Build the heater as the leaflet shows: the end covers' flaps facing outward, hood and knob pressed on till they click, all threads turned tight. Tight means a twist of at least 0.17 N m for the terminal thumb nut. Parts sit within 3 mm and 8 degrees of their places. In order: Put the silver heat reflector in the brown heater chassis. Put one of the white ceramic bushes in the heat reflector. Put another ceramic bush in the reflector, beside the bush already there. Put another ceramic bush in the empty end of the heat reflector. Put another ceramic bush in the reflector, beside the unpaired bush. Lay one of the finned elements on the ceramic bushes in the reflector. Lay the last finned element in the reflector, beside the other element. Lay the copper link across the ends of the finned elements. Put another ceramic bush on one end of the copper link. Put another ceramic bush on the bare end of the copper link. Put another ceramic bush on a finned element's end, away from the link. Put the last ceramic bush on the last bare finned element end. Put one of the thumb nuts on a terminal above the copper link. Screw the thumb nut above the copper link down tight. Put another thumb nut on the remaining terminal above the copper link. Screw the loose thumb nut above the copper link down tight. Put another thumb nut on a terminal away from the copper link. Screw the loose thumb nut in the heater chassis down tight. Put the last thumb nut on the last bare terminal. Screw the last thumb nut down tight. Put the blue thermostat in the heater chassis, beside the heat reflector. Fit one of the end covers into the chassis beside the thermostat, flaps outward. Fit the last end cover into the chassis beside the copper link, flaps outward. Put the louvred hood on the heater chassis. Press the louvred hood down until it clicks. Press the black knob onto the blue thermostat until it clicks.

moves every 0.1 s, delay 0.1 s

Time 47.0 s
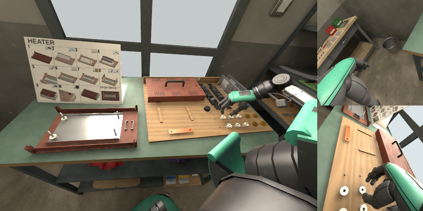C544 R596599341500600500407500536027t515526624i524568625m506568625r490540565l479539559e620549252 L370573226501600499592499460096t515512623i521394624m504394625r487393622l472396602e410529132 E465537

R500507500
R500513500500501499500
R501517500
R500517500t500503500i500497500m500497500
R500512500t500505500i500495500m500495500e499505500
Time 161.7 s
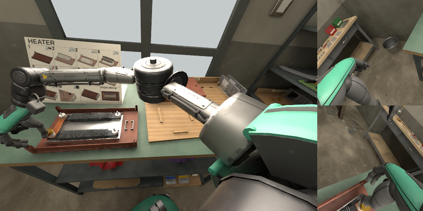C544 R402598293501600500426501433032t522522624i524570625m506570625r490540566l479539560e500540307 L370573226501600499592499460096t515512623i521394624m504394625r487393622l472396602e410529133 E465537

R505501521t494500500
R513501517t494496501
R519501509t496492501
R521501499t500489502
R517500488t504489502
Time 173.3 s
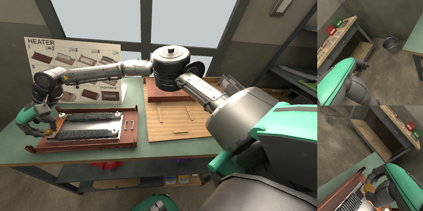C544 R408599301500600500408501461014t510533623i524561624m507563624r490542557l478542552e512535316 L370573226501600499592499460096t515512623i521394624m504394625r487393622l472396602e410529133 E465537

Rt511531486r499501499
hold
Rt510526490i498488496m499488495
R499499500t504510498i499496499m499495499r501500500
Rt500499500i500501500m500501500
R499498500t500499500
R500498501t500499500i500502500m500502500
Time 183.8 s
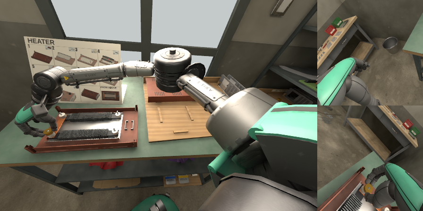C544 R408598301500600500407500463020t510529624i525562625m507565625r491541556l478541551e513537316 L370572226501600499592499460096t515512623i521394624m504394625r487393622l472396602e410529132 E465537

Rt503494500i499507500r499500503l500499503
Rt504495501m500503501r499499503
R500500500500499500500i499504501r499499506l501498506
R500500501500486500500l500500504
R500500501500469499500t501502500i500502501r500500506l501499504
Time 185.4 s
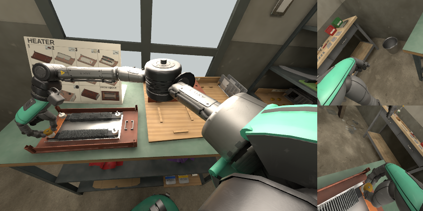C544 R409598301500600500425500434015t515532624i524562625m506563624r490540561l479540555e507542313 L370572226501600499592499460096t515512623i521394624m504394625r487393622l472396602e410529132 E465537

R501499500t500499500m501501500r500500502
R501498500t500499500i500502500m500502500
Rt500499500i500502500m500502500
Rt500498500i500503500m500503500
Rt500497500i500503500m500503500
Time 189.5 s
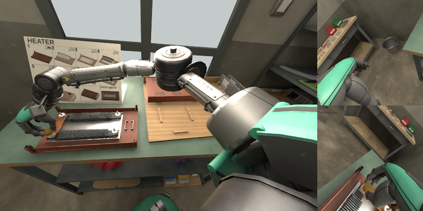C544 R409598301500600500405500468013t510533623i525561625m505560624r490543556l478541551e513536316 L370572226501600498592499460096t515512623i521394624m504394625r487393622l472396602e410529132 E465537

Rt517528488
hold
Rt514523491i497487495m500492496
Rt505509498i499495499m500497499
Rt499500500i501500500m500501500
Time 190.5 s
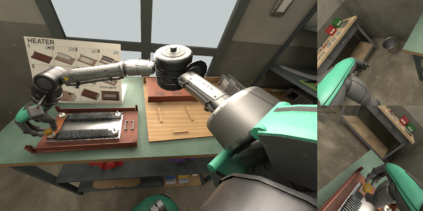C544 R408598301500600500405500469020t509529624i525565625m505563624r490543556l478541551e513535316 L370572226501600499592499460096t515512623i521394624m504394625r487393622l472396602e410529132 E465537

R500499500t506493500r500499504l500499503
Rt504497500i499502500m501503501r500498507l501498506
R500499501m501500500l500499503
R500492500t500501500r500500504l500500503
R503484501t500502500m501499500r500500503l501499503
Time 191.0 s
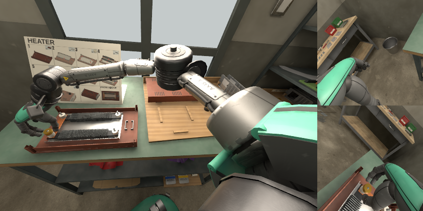C544 R408597301500600500405500469032t515523624i524569625m506570625r490540563l478540557e513535316 L370572226501600499592499460096t515512623i521394624m504394625r487393622l472396602e410529132 E465537

R519481508500501500500t500504500i499499500m500498500
R539484516t500500501m500499500l501499502
R554490523500503499500t500503500i499498500m500498500
R562497526500504499500t500499500i500500501m500501500
R564500526499504500500i500501500
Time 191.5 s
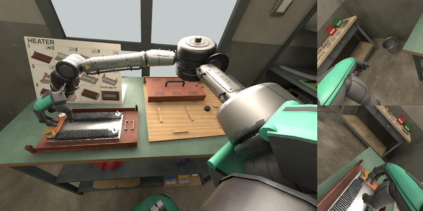C544 R425590308500600501404500472028t515525624i523568625m506568625r490540566l479539559e528530322 L370572226501600499592499460096t515512623i521394624m504394625r487393622l472396602e410529132 E465537

R565500525499504499500m500501500
R565500524500505499500
R565500524500507499500
R566501523499508499500e565500486
R566501522499508499500
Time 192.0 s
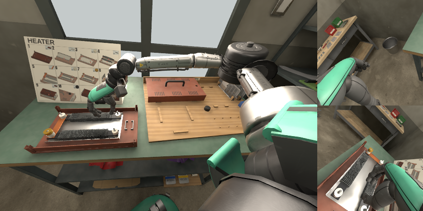C544 R458590321499600501402500482030t515524624i523569625m506569625r490540566l479539559e562531324 L370572226501600499592499460096t515512623i521394624m504394625r487393622l472396602e410529132 E465537

R566500521500509499500
R567500519500510499500
R567500518499510499500
R567501517499510499500
R568501515499511499500
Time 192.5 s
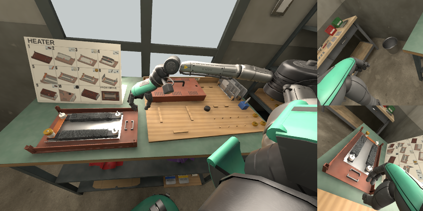C544 R493590331499600500400499499030t515524624i523569625m506569625r490540566l479539559e594534309 L370573226501600499592499460096t515512623i521394624m504394625r487393622l472396602e410529132 E465537

R569501513500512498500
R569500512500512498500e535512449
R568500510499511499500e529515450
R568501508499511499500e524515448
R569500507500512499500e517511450
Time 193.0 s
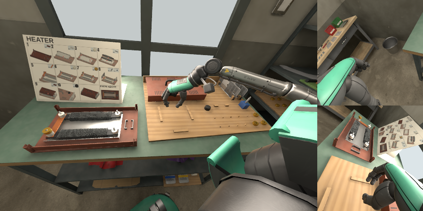C544 R524589337500600500402500518030t515524624i523569625m506569625r490540566l479539559e614539283 L371572226501600498592498460096t515512623i521394624m504394625r487393622l472396602e410529132 E465537

R570501504500512499500e512508452
R570501503499511499500e509508455
R570501501499511499500e505506459
R570500500499510499500e503506462
R570500498499510499500e500507469
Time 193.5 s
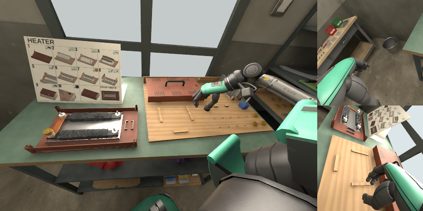C544 R564590339500600500408500539030t515524624i523569625m506569625r490540566l479539559e620545258 L370572226501600499592499460096t515512623i521394624m504394625r487393622l472396602e410529132 E465537

R569499497500509499500e499506474
R569500495500508499500e499502478
R569500494500507500500e499499484
R569501494499507500500e499501491
R569502493499506499500e499503497
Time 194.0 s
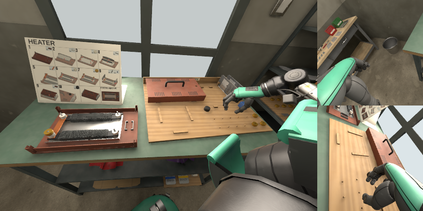C544 R596590338500600500414500552030t515524624i523569625m506569625r490540566l479539559e620547245 L370573226501600499592499460096t515512623i521394624m504394625r487393622l472396602e410529133 E465537

R568502493500505499500e500500501
R566507492500504499500e501498506
R556517493500503499500e501501510
R543525495e500504511
R524520497e500506509
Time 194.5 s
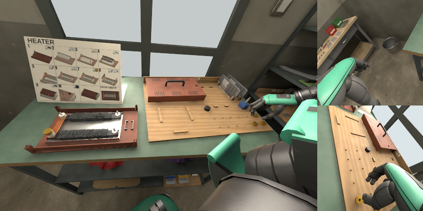C544 R632595334500600500419500559030t515524624i523569625m506569625r490540566l479539559e620548246 L370572226501600499592499460096t515512623i521394624m504394625r487393622l472396602e410529133 E465537

R508508499e500502503
hold
hold
R500507500
R500514500
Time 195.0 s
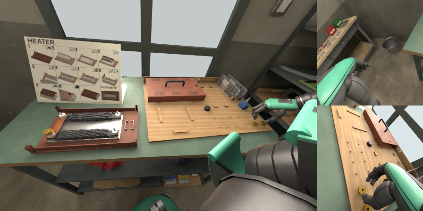C544 R636598333501600500419501559030t515524624i523569625m506569625r490540566l479539559e620549248 L370572226501600499592499460096t515512623i521394624m504394625r487393622l472396602e410529133 E465537

R500517500
R500517500t500502500i500498500m500498500
R500513500t500504500i500496500m500495500
R500507500
R500503500t500504500i500496500m500495500
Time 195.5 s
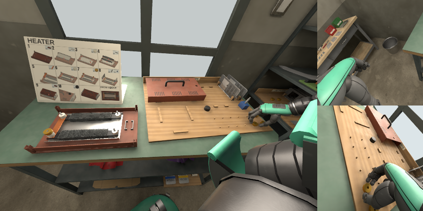C544 R636606333501600499419501559025t515527624i523567625m506566625r490540566l479539559e619551249 L370572226501600499592499460096t515512623i521394624m504394625r487393622l472396602e410529132 E465537

Rt500503500i500496500m500495500
Rt500503500i500496500m500495500
Rt500498500i500496500m500501500
Rt500503499i500499499m500499499
Rt501509498i500498499m500496498r500500498l500501498
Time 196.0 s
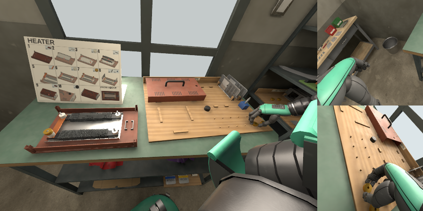C544 R636607333501600500419501559020t515527624i524563626m506563626r490540566l479539559e619551249 L370572226501600499592499460096t515512623i521394624m504394625r487393622l472396602e410529132 E465537

Rt501514497i499496499m500494498r500500497l501500497
R500500500t501510498i499497499m500495498
R500497500i499495499r500500497l501500497
R500492500m499495498r500500497
R500478500l500500498e501496498
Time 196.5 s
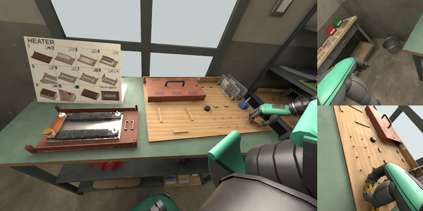C544 R636606333501600499419501559017t515530624i523563625m507562625r490540562l480539556e619551249 L370572226501600499592499460096t515512623i521394624m504394625r487393622l472396602e410529132 E465537

R500460500t500510497r500500497l500500498e502491500
R500460500m500495498l500500498
R499478500t500511497i499494498m500494498r499500497l500501498
Rt501512497i499493498m500493498r499501498
R500500500l500501499
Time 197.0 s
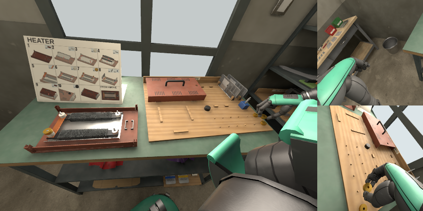C544 R636592333501600500419501559017t515530624i523563625m506562625r490540558l479540553e620547248 L370572226501600499592499460096t515512623i521394624m504394625r487393622l472396602e410529132 E465537

Rr500501499l500501499
Rt500513496r500501499 B501502500
B506510500
B512520500
Rr500501499l500501499 B518531499
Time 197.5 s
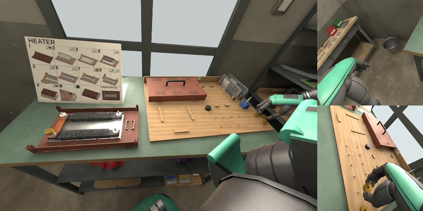C544 R636593333500600499419501559017t515530624i523563625m506561625r490542557l478541552e620547248 L370571226500600499592499460096t515512623i521394624m504394625r487393622l472396602e410529132 E465537

B523540499
B527547499
B530552499
B533556499
B534558499
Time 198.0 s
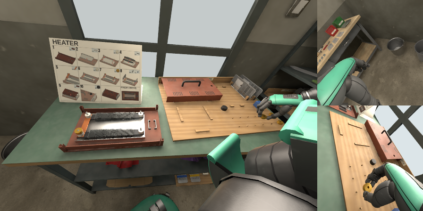C544 R636592333501600500419501559017t515530624i523563625m506561625r490542556l478542551e623547248 L370572226501600499592499460096t515512623i521394624m504394625r487393622l472396602e413529133 E465537

B533557499
B531554499
B528549499
B524541499
B519532499
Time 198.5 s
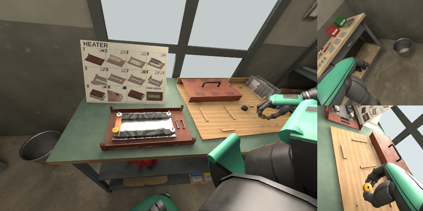C544 R636592333501600500419501559017t515530624i523563625m506561625r490542556l478542551e621547248 L371572226501600499592498460096t515512623i521394624m504394625r487393622l472396602e411529132 E465537

B513522500
B506512500
hold
hold
hold
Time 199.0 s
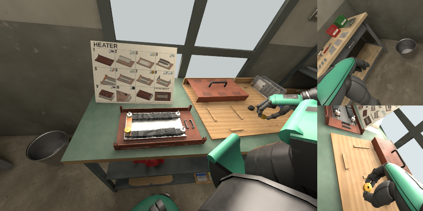C544 R636592333501600500419501559017t515530624i523563625m506561625r490542556l478542551e620547248 L370572226501600499592499460096t515512623i521394624m504394625r487393622l472396602e410529132 E465537

hold
hold
hold
hold
hold
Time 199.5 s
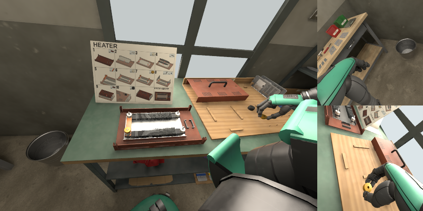C544 R636592333501600500419501559017t515530624i523563625m506561625r490542556l478542551e620547248 L370572226501600499592499460096t515512623i521394624m504394625r487393622l472396602e410529132 E465537

hold
hold
R478493499500497500500t499512496m500494497r500501500
R456488499500494500500
R441490499500488500500e499500489
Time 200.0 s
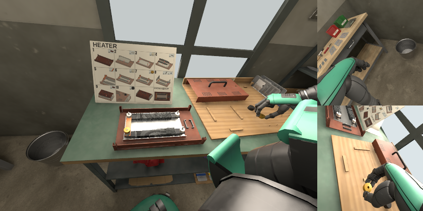C544 R630591333501600500418501557017t515530624i523563625m506561625r490543556l478542551e620547246 L370572226501600499592499460096t515512623i521394624m504394625r487393622l472396602e410529132 E465537

R436496499500482500500e499504497
R433499499500476501500e500504506
R433500499500472501500e501501515
R433499499500468501500e502498523
R433500498499465501500e501498533 Le500500500
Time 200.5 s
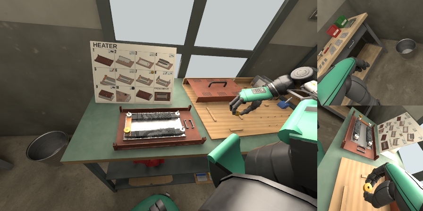C544 R597589332502600500402501521017t514530624i523563625m506561625r490543556l478542551e620547246 L370572226501600498592499460096t515512623i521394624m504394625r487393622l472396602e410529132 E465537

R432499499500461501500e499495542
R433501498499458500500e496494551
R433499499500456500500e490489558
R433499499500455501500e484486563
R433500498499456501500e475484567
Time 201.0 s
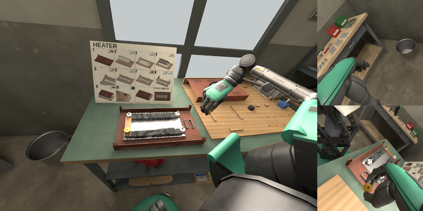C544 R562589331501600501414501449017t514530624i523563625m506561625r490543556l478542551e618544269 L370572226501600499592499460096t515512623i521394624m504394625r487393622l472396602e410529132 E465537

R433500498499456501500
R434499499500457501500t501512497
R434500499500458501500
R433499499500461500500
R433499498500464500500e431483549
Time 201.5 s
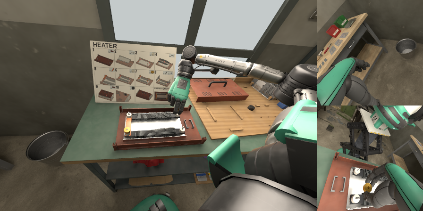C544 R527589330500600499475500403017t514530624i523563625m506561625r490543556l478542551e599534304 L370572226501600498592499460096t515512623i521394624m504394625r487393622l472396602e410529132 E465537

R433499498501468501500
R433499499501471501500
R433500498500475501500
R435501498500480501500
R443506498501487501500
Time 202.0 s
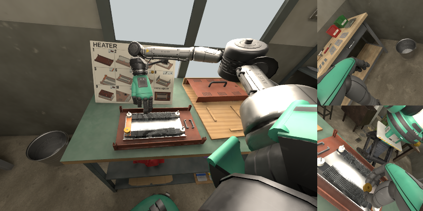C544 R492589329500600499528499404017t514530624i523563625m506561625r490543556l478542551e561529324 L370572226501600498592499460096t515512623i521394624m504394625r487393622l472396602e410529132 E465537

R454510499501493500500
R474507499
R491502500501499501500
hold
hold
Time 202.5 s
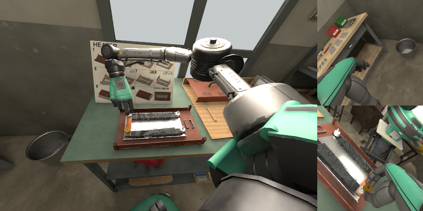C544 R476592329500600500538500408017t514530624i523563625m506561625r490543556l478542551e539531324 L371572226501600499592499460096t515512623i521394624m504394625r487393622l472396602e410529132 E465537

Rt502513497
hold
R500500500
R500501500
R501503500
